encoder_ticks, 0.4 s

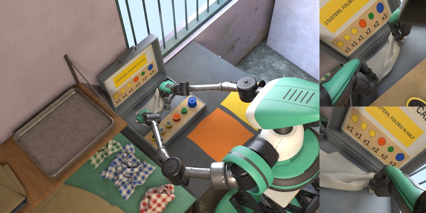R joints 79 -6 -89 25 -139 33 -127, 744 15 28, 21 5 -98, 97 8 21, 0, tips 13 50 121, 22 43 123, 2 54 124, -10 43 56, -22 42 51. L joints 74 35 -79 66 57 -44 32, 681 187 30, 0 -6 -100, -99 14 -1, 0, tips 16 -34 123, 23 -45 124, 6 -42 123, -10 -43 56, -22 -42 51. Torso joints 219. Base. Camera -218 755 1751, 45 -33 -83, -70 -71 -10
2944,1977,1030,2327,466,2420,603,0,13,50,121,22,43,123,2,54,124,-10,43,56,-22,42,51,2893,2448,1153,2799,2694,1549,2409,0,16,-34,123,23,-45,124,6,-42,123,-10,-43,56,-22,-42,51,219,0,0,2048

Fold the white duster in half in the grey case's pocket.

2944,1984,1027,2340,459,2423,614,0,20,79,103,17,30,116,5,39,116,-10,43,56,-21,41,51,2893,2448,1153,2799,2694,1549,2409,0,18,-59,113,19,-34,118,4,-34,118,-10,-43,56,-21,-42,51,219,0,0,2048
